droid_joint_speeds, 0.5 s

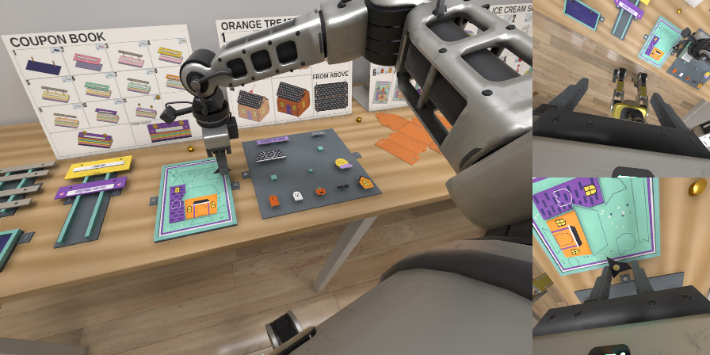R joints 103 25 -114 88 -77 73 -18, 482 -109 51, 0 0 -100, 97 -23 0, 35. L joints 163 24 -131 75 150 -109 37, 362 178 454, 0 0 -100, 0 -100 0, 110. Torso joints 360. Base. Head -27 48. Camera 110 -36 407, 59 -30 -75, -46 -89 0

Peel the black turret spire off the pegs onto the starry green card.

[-0.19, -0.64, 0.11, -0.77, 0.08, 0.10, -0.09, 0.77, 0.00, 0.00, 0.00, 0.00, 0.00, 0.00, 0.00, 0.00, 0.000, 0.000, 0.000, 0.000, 0.00, 0.00]
